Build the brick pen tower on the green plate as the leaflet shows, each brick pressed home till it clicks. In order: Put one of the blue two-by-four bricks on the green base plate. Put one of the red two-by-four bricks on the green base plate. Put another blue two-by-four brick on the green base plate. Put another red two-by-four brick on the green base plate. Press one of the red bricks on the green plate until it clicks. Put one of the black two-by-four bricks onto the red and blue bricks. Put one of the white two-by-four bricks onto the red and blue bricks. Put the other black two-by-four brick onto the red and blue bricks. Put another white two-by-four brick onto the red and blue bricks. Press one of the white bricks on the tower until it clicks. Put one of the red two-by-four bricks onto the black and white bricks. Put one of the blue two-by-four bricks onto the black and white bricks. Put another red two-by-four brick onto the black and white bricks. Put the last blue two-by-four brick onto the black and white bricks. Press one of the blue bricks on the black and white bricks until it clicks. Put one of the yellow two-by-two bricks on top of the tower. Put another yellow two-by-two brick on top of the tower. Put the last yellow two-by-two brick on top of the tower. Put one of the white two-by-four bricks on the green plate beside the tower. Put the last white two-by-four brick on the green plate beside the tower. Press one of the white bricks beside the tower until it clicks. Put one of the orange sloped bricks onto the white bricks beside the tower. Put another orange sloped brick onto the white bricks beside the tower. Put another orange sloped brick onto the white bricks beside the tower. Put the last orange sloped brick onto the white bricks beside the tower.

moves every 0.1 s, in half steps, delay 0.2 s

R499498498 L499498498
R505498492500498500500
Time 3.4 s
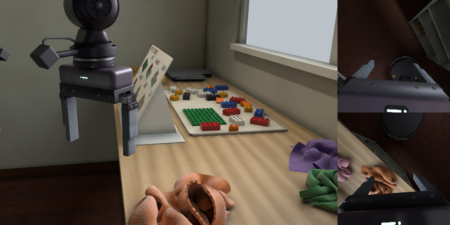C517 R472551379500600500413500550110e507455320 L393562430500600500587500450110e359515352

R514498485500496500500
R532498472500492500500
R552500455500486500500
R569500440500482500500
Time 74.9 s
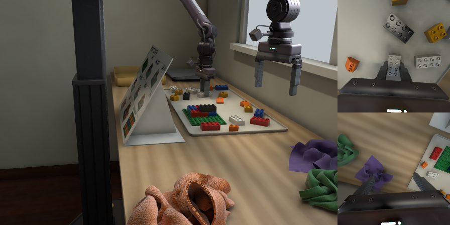C517 R575551480500600500446500584110e524447438 L543593639500600500461500592031e507465670

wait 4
L497490497500498500500
L496478491500494500500
L498466468500482500500
L496462447500470500500
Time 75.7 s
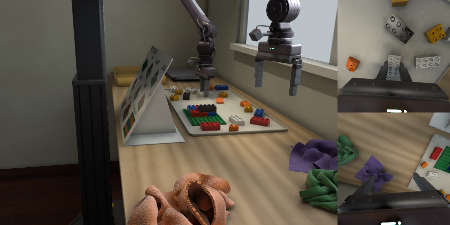C517 R575551480499600500446500584110e524447438 L543592638500600500459500591030e507465670

L496466426500460500500
L496472412500454500500
L493478405500450500500e532520467
L493482405500448500500
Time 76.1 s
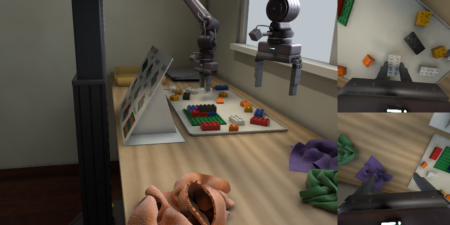C517 R575551480500600500446500584110e524447438 L543584625500600500438500578030e507464670

L495484405500448500500
L493486407500448500500
L493488407500446500500
L493488407500446500500
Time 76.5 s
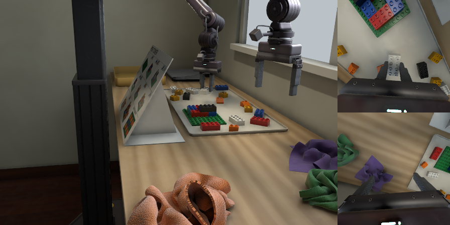C517 R575551480499600500446500584110e524447438 L542580603500600500412500548030e514470662

L494490409500448500500
L496492412500450500500e525528432
L494498424500458500500e521522439
L493502442498468499500
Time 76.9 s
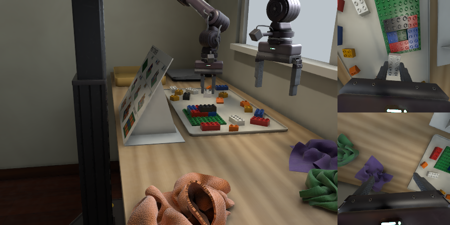C517 R575551480500600500446500584110e524447438 L541578582500600500400500509030e519478649

L495506465498478499500
L497510482500488500500
hold
hold
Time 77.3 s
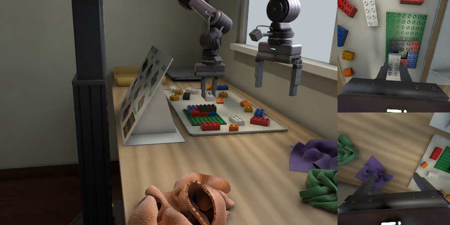C517 R575551480499600500446500584110e524447438 L540579571500600500401500487030e522483639

hold
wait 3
L499500504
hold
hold
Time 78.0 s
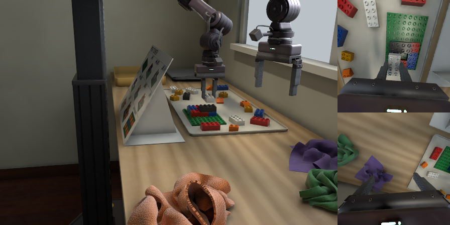C517 R575551480500600500446500584110e524447438 L540580571500600500401500487030e522483638

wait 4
L497502503
L497506503
L497512503
L498516501
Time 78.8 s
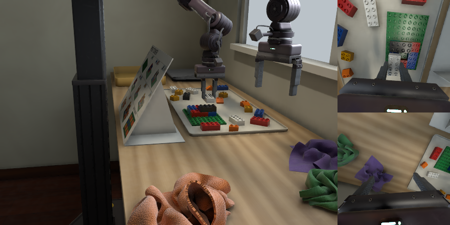C517 R575551480500600500446500584110e524447438 L540580571500600500401500487030e522483638

L498516499
L499514498
L498510499
L498506501
